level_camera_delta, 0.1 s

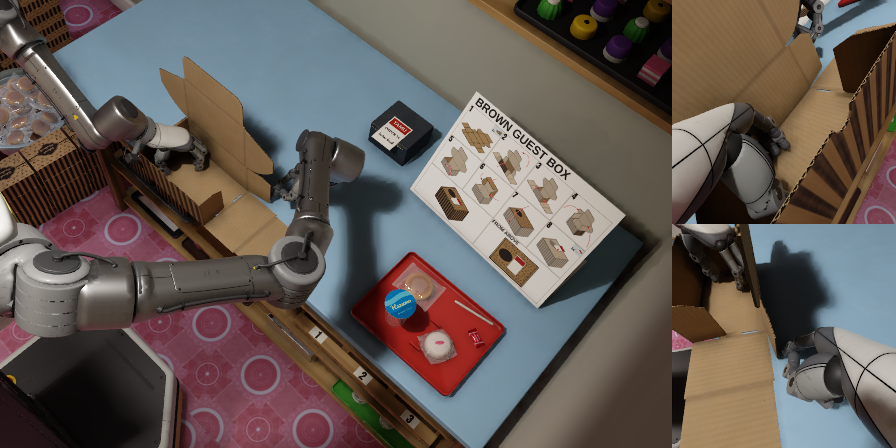R -2 1369 834, -33 81 -48, -30 39 87, 0, tips 27 86 101, 31 119 132, 6 43 71, -11 41 64. L -263 1395 958, 3 100 -4, -94 2 -34, 55, tips 13 -15 133, 25 -86 135, 6 -86 135, -11 -86 131. Base. Camera 2213, 7 86 50, 100 -8 0

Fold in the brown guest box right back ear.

R491506513497491504500t500500501m500500499r500500500 L499506501500500500499t500497501i500501500m500499502r500500500 B500500500
